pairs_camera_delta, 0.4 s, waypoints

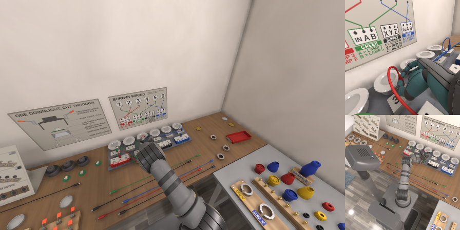R -218 191 922, -68 15 72, 58 -49 65, 1, tips 15 28 91, 17 47 92, 5 38 52. Base. Camera 756, 0 -82 -57

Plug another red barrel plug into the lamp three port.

position x=+1 y=+6 z=+1 rotation rx=-2.7 ry=+0.3 rz=-0.5 grip=-1 thumb thumb_x=+1 thumb_y=+9 thumb_z=-4 index index_x=+0 index_y=-8 index_z=-5 middle middle_x=+0 middle_y=+0 middle_z=+1 | base forward=+0 left=-1 turn_left=+0.0
